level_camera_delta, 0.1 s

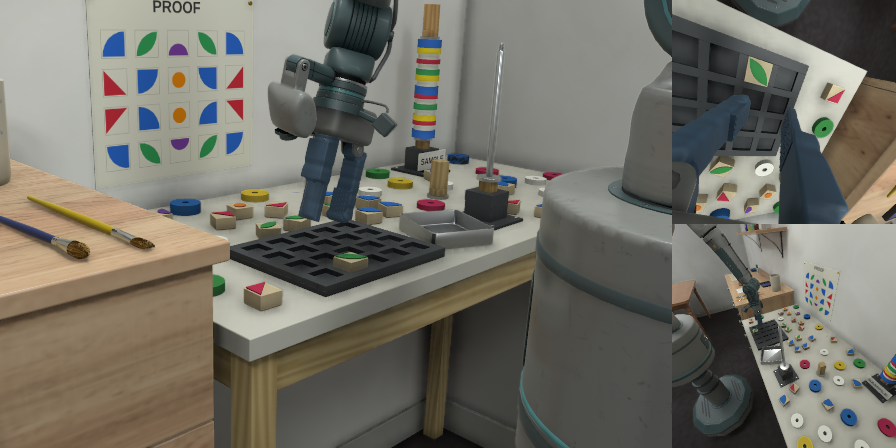R -20 259 959, -20 96 -22, -66 -29 -69, 43. Base. Camera 348, 1 28 96, 100 -4 0

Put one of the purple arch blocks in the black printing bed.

R447496516500494501500
